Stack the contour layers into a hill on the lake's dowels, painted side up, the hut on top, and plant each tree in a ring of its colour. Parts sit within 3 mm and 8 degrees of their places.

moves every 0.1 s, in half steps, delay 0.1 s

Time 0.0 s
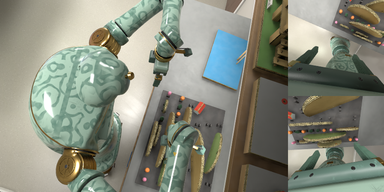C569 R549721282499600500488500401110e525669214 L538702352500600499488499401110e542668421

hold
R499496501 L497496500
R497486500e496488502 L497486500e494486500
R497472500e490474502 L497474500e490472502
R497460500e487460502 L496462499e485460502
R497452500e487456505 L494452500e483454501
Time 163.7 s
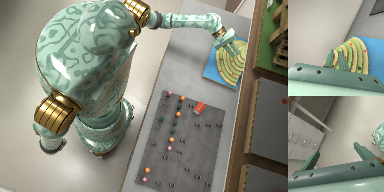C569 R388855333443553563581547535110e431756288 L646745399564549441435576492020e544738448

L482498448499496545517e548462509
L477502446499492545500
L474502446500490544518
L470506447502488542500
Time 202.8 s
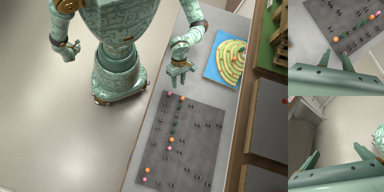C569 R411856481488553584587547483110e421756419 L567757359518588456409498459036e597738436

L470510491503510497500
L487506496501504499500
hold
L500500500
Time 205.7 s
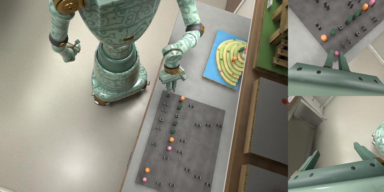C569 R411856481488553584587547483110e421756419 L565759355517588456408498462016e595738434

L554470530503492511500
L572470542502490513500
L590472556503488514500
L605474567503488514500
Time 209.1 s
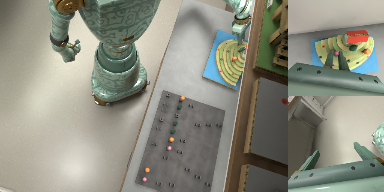C569 R411856481488553584587547483110e422756420 L662751429539588472438502421016e608726505

L500514500
L500508500
hold
hold
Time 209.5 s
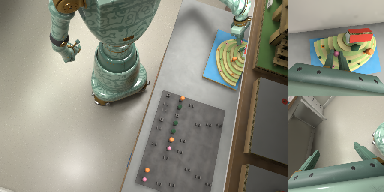C569 R411856481488553584587547483110e422756420 L662753429539588471438502421016e607726505

L500500500500500500508
hold
hold
hold
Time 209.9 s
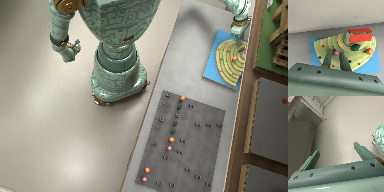C569 R411855481488553584587547483110e422756420 L662754429539588472438502421024e607727505

L499494501
L496486504
L492472506
L486456509e509486508
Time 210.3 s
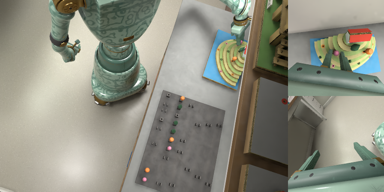C569 R411855481488553584587547483110e422756420 L661752430539588471438502421024e607725506

L482452505500504500500e510484507
L474460495500510500500
L462476476501518501500
L446490455500526503500
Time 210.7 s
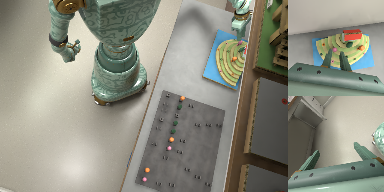C569 R411856481488553584587547483110e421756419 L657743430538587469435502424024e609722507

L432504432499536504507
L423516412499544504500e523498467
L414524399496548504515e522506452
L408528393493550505500e519514441
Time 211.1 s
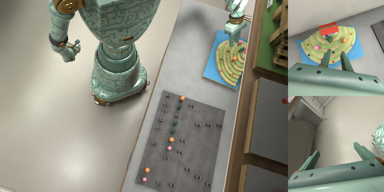C569 R411855481488553584587547483110e421756419 L642745414526588461417499444039e614721500

L405528391494550503500e516522430
L404524392493550502500e508536418
L402522391494550500500e499544407
L400522394496548499500e487548399
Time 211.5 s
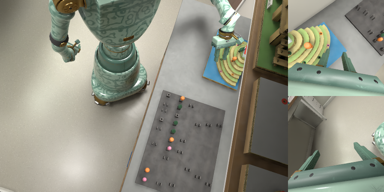C569 R411856481488553584587547483110e421756419 L620751389506587451402496481039e616727484

L400518394497546497500e479544390
L398518395499546499500e470540385
L401516401500544497500e466532387
L404516406501542496500e465522391
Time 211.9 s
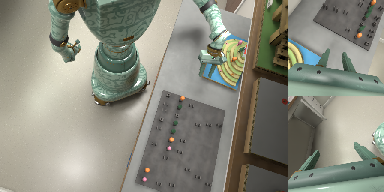C569 R411855481488553584587547483110e421756420 L599755368491587451401498514039e610735461

L415512418501536496500e464512404
L429508432501530496500e467506421
L447504451500522497500e474502443
L465504470501514499500
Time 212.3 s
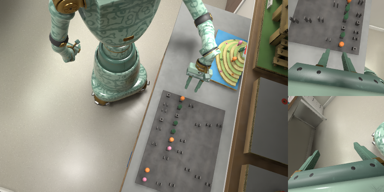C569 R411855481488553584587547483110e421756419 L585757355484588455406500534039e604736444

L481500485501508499500
L493500493
hold
hold
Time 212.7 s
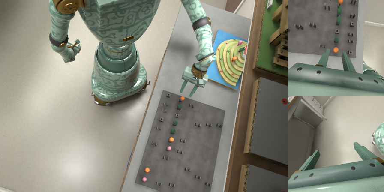C569 R411855481488553584587547483110e421756419 L582758352482589457408500539039e603736441

hold
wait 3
L500510500
L497522497499500501496
L494536492
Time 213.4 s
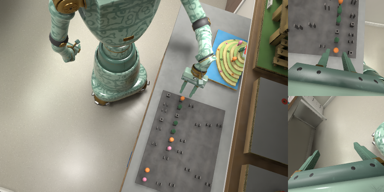C569 R411855481488553584587547483110e421756419 L582760351482588457408500539039e602737442

L494544489500500500490
L494540489
L495528490
L498514496
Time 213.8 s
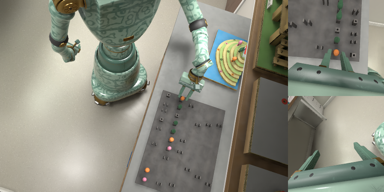C569 R411855481488553584587547483110e421756419 L580768349482588457408500539029e599740442

hold
hold
L500498500500500500489
hold
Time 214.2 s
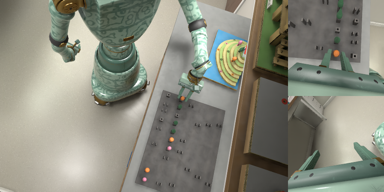C569 R411855481488553584587547483110e421756419 L580769349482588457408500539020e598740442

hold
L500500500
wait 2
L500488500
L500476500
L500462503499500501500
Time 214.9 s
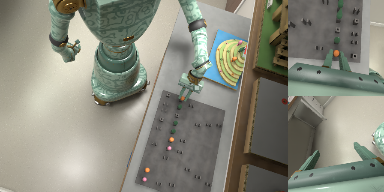C569 R411855481488553584587547483110e421756419 L580767349482588457408500539020e599739441

L503454506e510490495
L512456517497498503500
L524464527497496506500
L543474551496494507500
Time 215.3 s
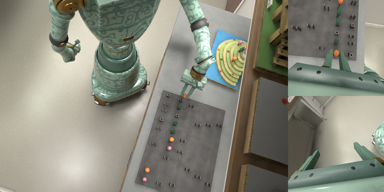C569 R411856481488553584587547483110e421756419 L582759351481587455407499538020e603737443

L561480570498494509500
L573484589498492509500e544488600
L582488603498490509500e539484615
L586492610499488507500e532474625
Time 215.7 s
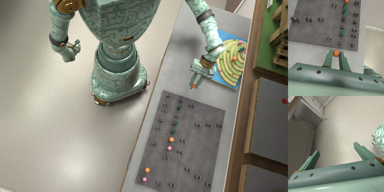C569 R411855481488553584587547483110e421756419 L597754369478585452405494532020e611735463

L588496611502488504500e526464625
L587498613504488501500e518458620
L585498614507486501500e507456613
L587496613508486500500e498456602
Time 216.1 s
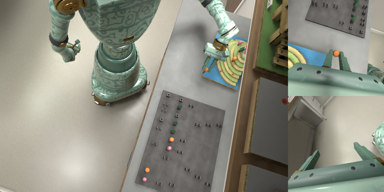C569 R411856481488553584587547483110e421756419 L616753393481585451403491522020e615726488

L587498615510486498500e489462591
L588498617510486498500e481472580
L585498617510486498500e474484566
L585498617511484497500e472492551
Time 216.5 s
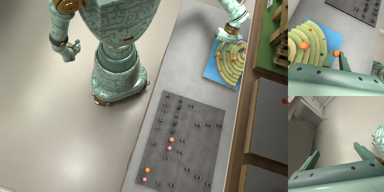C569 R411856481488553584587547483110e421756419 L632753414485588454401490513020e611721505

L588498614510484495500
L586498596505484494500
L585498579504484493500
L590498553501484493500
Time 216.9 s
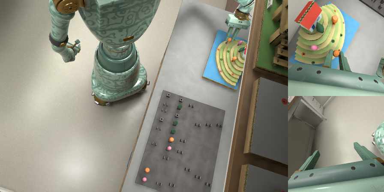C569 R411856481488553584587547483110e421756419 L649752435493590457400493502020e607720511

L593496529498484493500
L591498508495484493500
L580500493494486492500e523502467
L559502489495490493500e517506470
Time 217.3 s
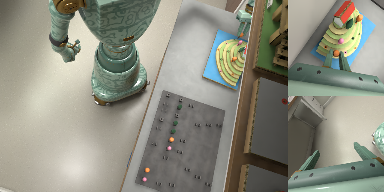C569 R411855481488553584587547483110e421756419 L669751439502589454400498491020e612719507

L536502490497492494500e511504480
L517502494
hold
hold
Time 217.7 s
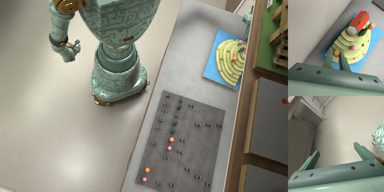C569 R411855481488553584587547483110e421756419 L674752438506588453401500488020e613719504

hold
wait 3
L497506497497500500500
L494516495496500499500
L496522496
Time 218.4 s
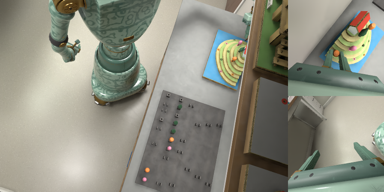C569 R411855481488553584587547483110e421756419 L673753437506588452401500487020e612721504

L499522499499500499500
L500520500
L499520501
L499518501
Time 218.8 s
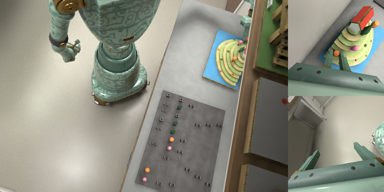C569 R411855481488553584587547483110e421756419 L673758437507587451401501488020e611723503

L500514500
L500508500
L500502500
hold
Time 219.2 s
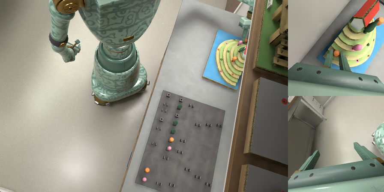C569 R411855481488553584587547483110e421756419 L673760437507587451401500487020e610724503

hold
L500498500500500500507
hold
hold
hold
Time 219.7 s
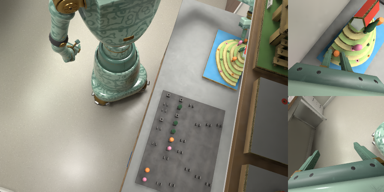C569 R411855481488553584587547483110e421756419 L673760437507587451401500487027e610724503

L499494501
L499486504
L499472510
L496458516
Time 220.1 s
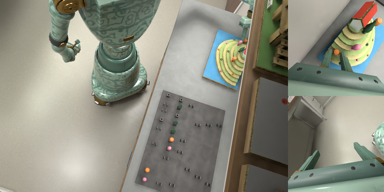C569 R411855481488553584587547483110e421756419 L673756439507587451401501487027e610723504

L491456516500502500500
L481466515501504501500
L462482511501508501500
L441496508502512504500
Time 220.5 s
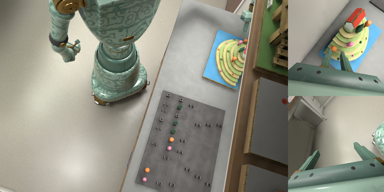C569 R411855481488553584587547483110e421756419 L669750441505587452401500490027e609720508

L421508498502516507503
L407516485502520507500e470520518
L400524464500522506504
L399526442497524506500
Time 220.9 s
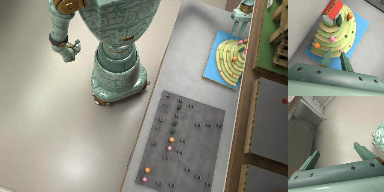C569 R411856481488553584587547483110e421756419 L651753438496588452400497503034e603724512

L405526420495526506504e498520482
L411524402495526506500e510522463
L415520389493524505500e522522447
L422514384493524502500e527520435
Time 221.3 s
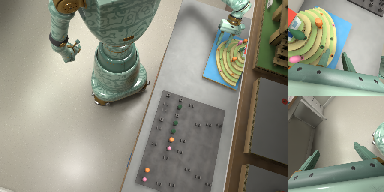C569 R411855481488553584587547483110e421756419 L632758419484586451402494520038e605728506

L424512381493524502500e528522422
L427510381494522500500e523522413
L427508381494520500500e516526403
L426504383496520499500e508530394
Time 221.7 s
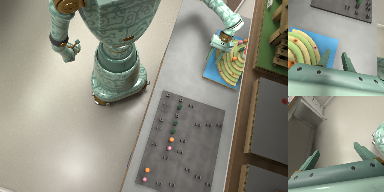C569 R411855481488553584587547483110e421756420 L616760395476584451407494536038e610733488

L426502383497520497500e500528385
L426500383498518496500e491522380
L423496383498518496500e484516373
L422494384501518496500e476508372
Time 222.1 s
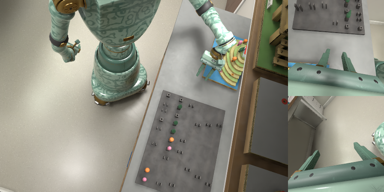C569 R411855481488553584587547483110e421756419 L601761371471584455413497549038e608738463

L423492388503516494500e471498372
L427488397504514493500e466490381
L433490411504514493500e465486397
L443490429504510493500e467484418
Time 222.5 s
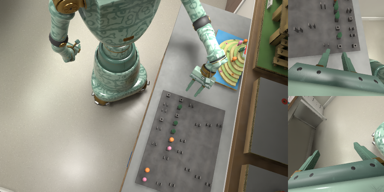C569 R411855481488553584587547483110e421756419 L586759350470587461419498558038e602736439

L458492448503508494500
L473494467
L487496482500502497500
hold
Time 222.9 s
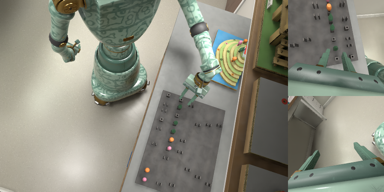C569 R411855481488553584587547483110e421756419 L579758342471588463421500561038e598734430

L499498499
hold
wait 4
L499510499
L498522496499500501496
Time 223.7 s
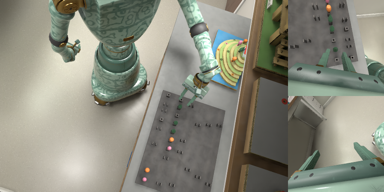C569 R411855481488553584587547483110e421756419 L579758342472588463421500561038e597734430

L494536492
L492544488500500500494
L490540488
L493528490
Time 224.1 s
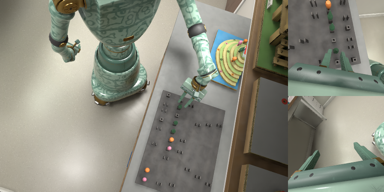C569 R411855481488553584587547483110e421756419 L578766340471588463421500562028e594736429

L497514497
hold
hold
L500500500500500500488
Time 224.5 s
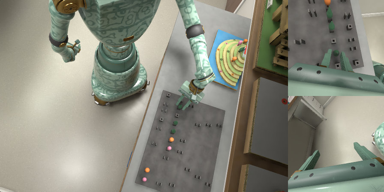C569 R411855481488553584587547483110e421756419 L577769339471588463421500562028e593737429

hold
hold
hold
L499490501
L499476501
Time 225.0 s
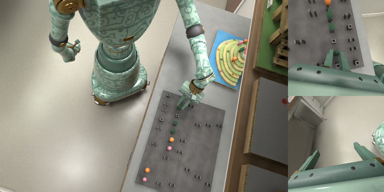C569 R411855481488553584587547483110e421756419 L577769339471588463421500562019e593737429

L500460500499500501500
L502452504
L512454514497496503500
L525464529496494504500e521502527
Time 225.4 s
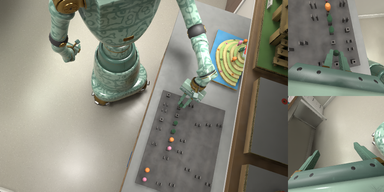C569 R411855481488553584587547483110e421756419 L577761339471588462421500561019e597734429

L542474549495490506500e529510551
L558480567495488506500e538512573
L574486588495486506500e545510596
L582490600496484507500e544504611
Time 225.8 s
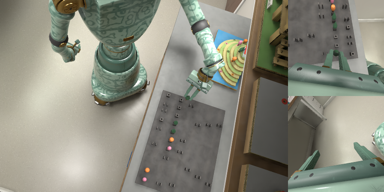C569 R411855481488553584587547483110e421756419 L587755350471585456416499555019e604736444

L584494607496482507500e542498620
L585496611497482506500e535492625
L584498613500482503500e525484624
L582496614501480501500e518476620
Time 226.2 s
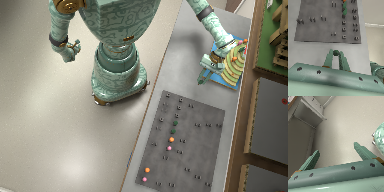C569 R411856481488553584587547483110e421756419 L605754373473582450410497543019e611735469

L583496617503480500500e510470618
L581494616506480500500e501468608
L582494614507480498500e494466598
L583494617508478497500e485472590
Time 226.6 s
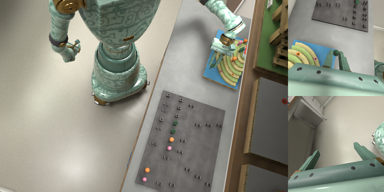C569 R411855481488553584587547483110e421756419 L625753400482584449404496528019e612729492

L580494620510478498500e478478580
L578494619510478498500e473486568
L581496621508476497500e468492558
L583500617507474495500
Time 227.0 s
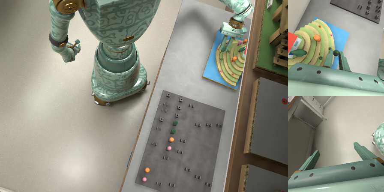C569 R411855481488553584587547483110e421756419 L639751421490586451401496514019e606726507

L583508604506474497500
L584516586504476496500
L580524563503478497500
L567528543501480499500e498514487
